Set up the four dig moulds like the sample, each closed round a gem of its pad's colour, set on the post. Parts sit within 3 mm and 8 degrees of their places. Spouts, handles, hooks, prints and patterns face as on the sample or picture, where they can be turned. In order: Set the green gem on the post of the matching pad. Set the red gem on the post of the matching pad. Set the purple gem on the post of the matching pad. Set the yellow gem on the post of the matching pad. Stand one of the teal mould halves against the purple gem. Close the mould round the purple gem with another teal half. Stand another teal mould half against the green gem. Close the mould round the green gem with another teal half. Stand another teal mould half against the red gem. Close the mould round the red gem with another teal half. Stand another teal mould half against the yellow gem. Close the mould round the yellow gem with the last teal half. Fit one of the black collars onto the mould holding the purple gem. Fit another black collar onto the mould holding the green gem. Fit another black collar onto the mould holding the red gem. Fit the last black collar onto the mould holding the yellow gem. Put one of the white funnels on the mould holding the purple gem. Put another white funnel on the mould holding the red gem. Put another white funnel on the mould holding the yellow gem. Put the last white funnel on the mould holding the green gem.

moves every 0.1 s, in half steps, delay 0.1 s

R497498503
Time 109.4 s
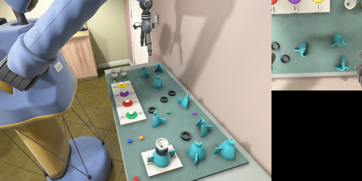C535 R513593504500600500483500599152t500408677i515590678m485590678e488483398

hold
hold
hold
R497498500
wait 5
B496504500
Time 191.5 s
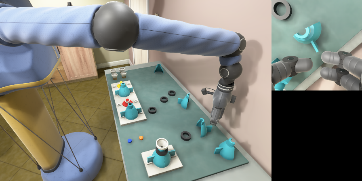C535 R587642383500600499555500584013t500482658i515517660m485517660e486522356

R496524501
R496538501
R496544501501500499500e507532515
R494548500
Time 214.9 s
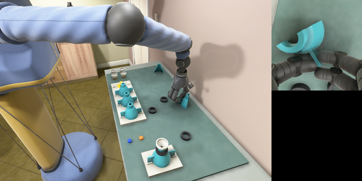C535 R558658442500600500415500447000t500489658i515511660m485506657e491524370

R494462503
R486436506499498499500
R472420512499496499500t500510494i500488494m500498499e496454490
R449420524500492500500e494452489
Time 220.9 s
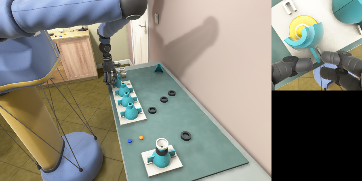C535 R448648491505600498469499405013t500482659i515517660m485517660e495514414

R523420519500516500500e494444483
R549432536500532500500e496456487
R575458555501548501500e497482497
R592482566503558500500e500504506
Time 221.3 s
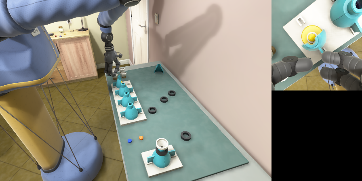C535 R456633496504600497454499411013t500481659i515517660m485517660e494502412

R600494572504564499500e502518516
R600498572504564499500e498496531
R600498572504564499500e494482547
R602496573503566497500e497498544
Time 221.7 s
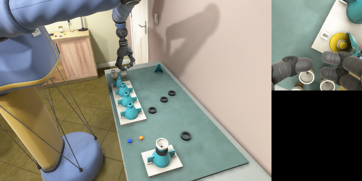C535 R477632511502600498419500441013t500481659i515517660m485517660e493502416

R602496573503566497500e499524544
R600498572504564499500e499534547
R603498572503564497500
R602498570503566497500e490518571
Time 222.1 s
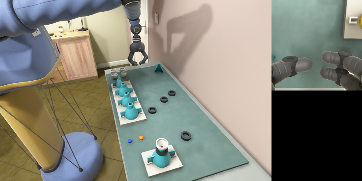C535 R499632526500600498401500486013t500481659i515517660m485517660e493504427

R600498572503566497500e484508579
R602496573503564497500e482518585
R599496573503562497500
R597498569503562497500
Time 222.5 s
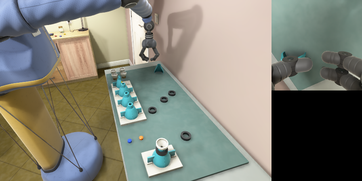C535 R522632541499600499406500533013t500481659i515517660m485517660e490507443

R587504562501556496500
R573512554500548497500
R553524543500536497500
R536534529501526496500
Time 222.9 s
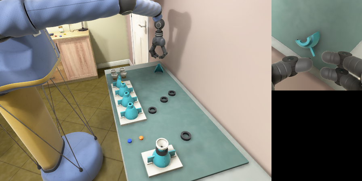C535 R540634553498600500425499567013t500481659i515517660m485517660e483517463

R519536515501514496500
R507528504
R500516500
hold
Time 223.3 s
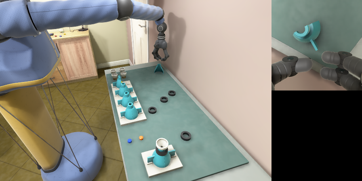C535 R544641556499600500432500573013t500481659i515517660m485517660e479525472

hold
hold
hold
R496498499
R494498497
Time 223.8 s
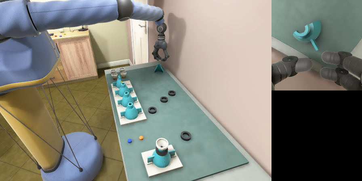C535 R544641556500600500431500573013t500481659i515517660m485517660e479525472

hold
hold
hold
R497510497
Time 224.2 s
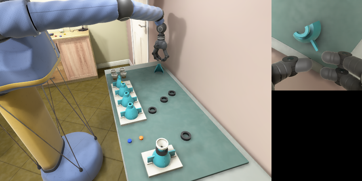C535 R544641556500600500431500573013t500481659i515517660m485517660e480525472

R496526496
R494540494
R494546494
R496548496
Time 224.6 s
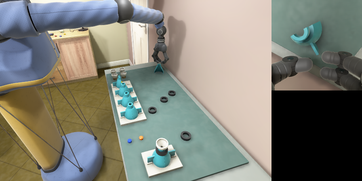C535 R543648555500600500431500573013t500481659i515517660m485517660e480529472

R499544499t500505500i500495500m500496500
R497534500t500506500m500495500
R496522499i500495500m500495500
R497508497t500504500i500495500m500495500
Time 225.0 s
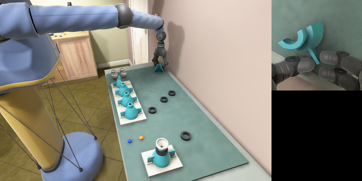C535 R543657555500600500431500573005t500486659i515513660m485513660e478535474

Rt500504500i500495500m500495500
Rt500504500i500495500m500495500
Rt500501498i500498499m500499499
Rt500504496i500495497m500498498
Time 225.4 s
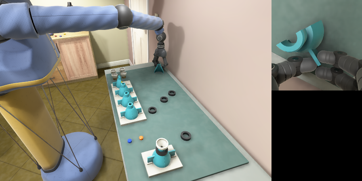C535 R543658555500600500431500573000t500489660i515510661m485508660e478536474

Rt500508493i500492494m500495496
R497494500t500509494
R496480499t500510494i500490495m500495497
R490462493500502500500m500497499
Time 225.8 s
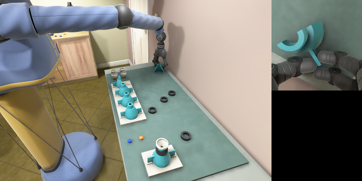C535 R543657555500600500431500573000t500489658i515511660m485504657e478536474

R474448475500512500500m500497499e529460453
R454440456500522503500i500488494
R434452436500532503500
R421470426500540503500
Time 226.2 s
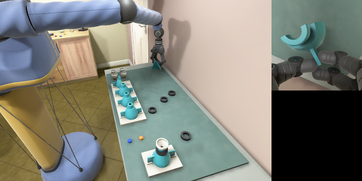C535 R537646549500600500440500580000t500490658i515511661m485503657e484527461

R411486417501544504500
R404494413501548504500
R399500408500548506500e519448399
R398500410499548507500e514438411
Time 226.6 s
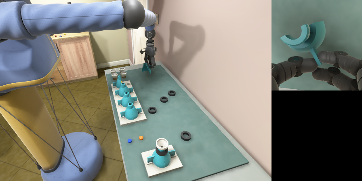C535 R518644532500600502469498595000t500490658i515511661m485503657e493527433

R399496408499550507500e508454414
R399502411499550507500e507492409
R408502414500546506500e503504414
R415506421500542506500
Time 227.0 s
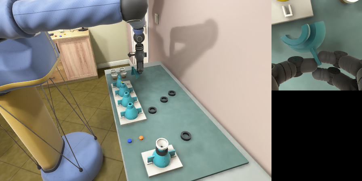C535 R497643513498600503504497600000t500490658i515511661m485503657e495516413

R427506435497536506500
R441510449497530506500
R458512468499520504500t500509495i500487493m500497499
R474512481499512501500
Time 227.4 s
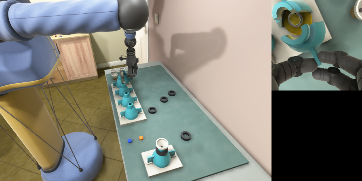C535 R484645500497600503528498596000t500490658i515511661m485503657e495520398

R486506492
hold
R499498501
hold
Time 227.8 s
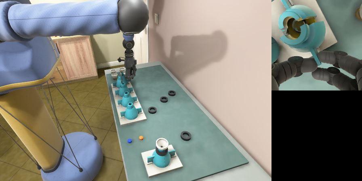C535 R481647498497600503532498595000t500490659i515511661m485502657e495522396

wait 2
R497498503
R499498504
R499498504
hold
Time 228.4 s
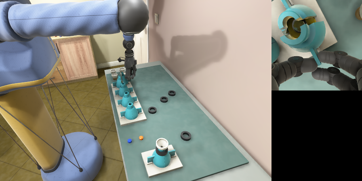C535 R482647498496600503532498595000t500490659i515511661m485502657e495522396

hold
R493502499499498504500
R486504497496494510500i500486492
R484506496496492513500
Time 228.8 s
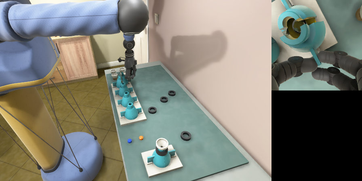C535 R481647498494600502531500595000t500490659i515511661m485502657e495523396

R486506497496494510500
R489508497497498506500
R492508500499500504500
R496510499
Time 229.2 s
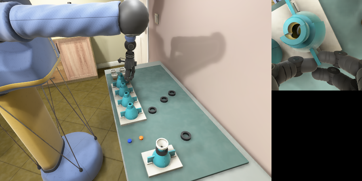C535 R478649497488599500527504596000t500490659i515511661m485502657e495524398

R497512500
R496514501501498496500e501502504
R496514501503498491500e501504501
R496506501501500493500
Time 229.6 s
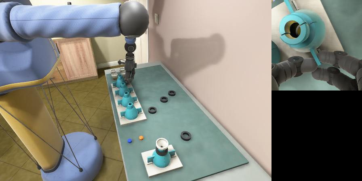C535 R478652497489599500526503596000t500490659i515511661m485502657e495526398

R497502500
hold
hold
Rt500507497i500489494m500498499
Rt500502499i500496498m500499500
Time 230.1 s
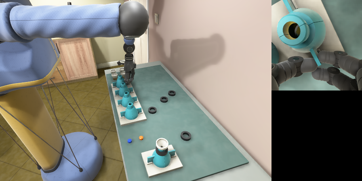C535 R478653497491600501527502596000t500489659i515511661m485503658e495526398

Rt500499500i500501500m500501500
Rt500498500i500502500m500502500
Rt500496500i500504500m500504500
Rt500495500i500505500m500505500
Rm500509501
Ri500501499m500508502
Rm500506502
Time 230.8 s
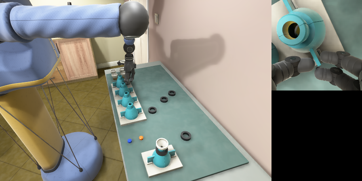C535 R478653497491600501527502596005t500485659i515515661m485508658e495526398

hold
hold
hold
R499482501t500492500i500507500m500508501
